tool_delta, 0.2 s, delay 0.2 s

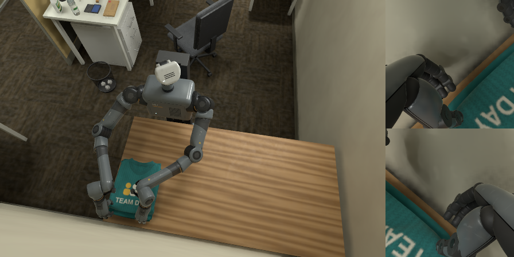R -487 1424 128, 8 99 14, -2 15 -99, 33, tips 17 22 124, 26 72 125, 6 72 124, -15 72 121. L -296 1425 106, -2 99 16, 34 -14 93, 33, tips 17 -22 124, 26 -72 124, 6 -72 125, -15 -72 121. Base. Camera 1557, 0 91 41, 100 0 0

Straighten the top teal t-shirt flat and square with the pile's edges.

R500501505500500500499t500500501i500500500m500500500r500500500 L499499505500500500501t500500500i499500500m500500500r500500500 B500500500
